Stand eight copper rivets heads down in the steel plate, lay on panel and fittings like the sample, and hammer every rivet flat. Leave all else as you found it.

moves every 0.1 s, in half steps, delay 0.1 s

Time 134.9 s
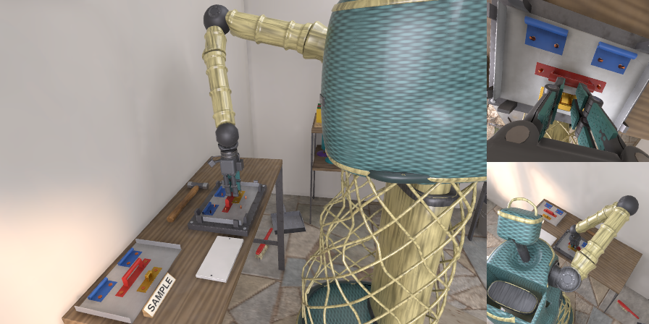C524 R479642501500600500528500596022e476490574

R500500500
hold
R500500500
hold
R500500500
hold
R503500500
R511502496
R518506495
R519510493
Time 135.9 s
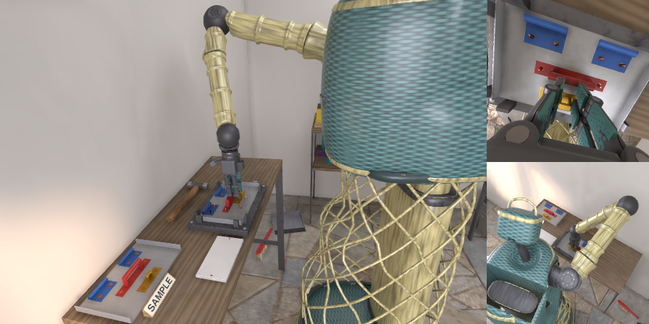C524 R480643500500600500528500596022e476490574

R518512495500498500500
R511512496
R504512498
R500512500
R500512500
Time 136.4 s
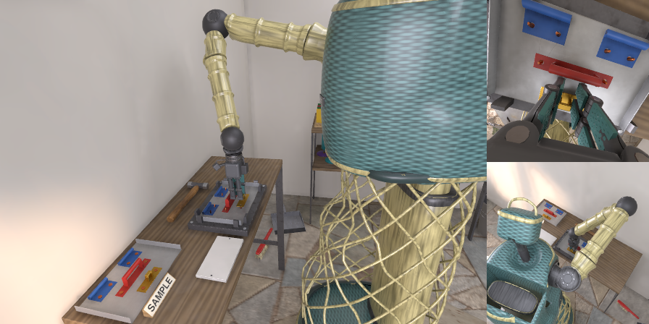C524 R483646500500600500527500596022e474493573

R500514500
R500514500
R500510500
R501506499
hold
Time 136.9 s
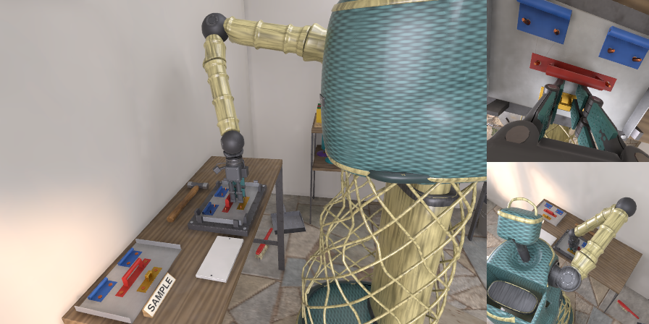C524 R483650500500600500527500596022e473497572

hold
hold
R500500500
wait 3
R500500500500500500514
R500502500
hold
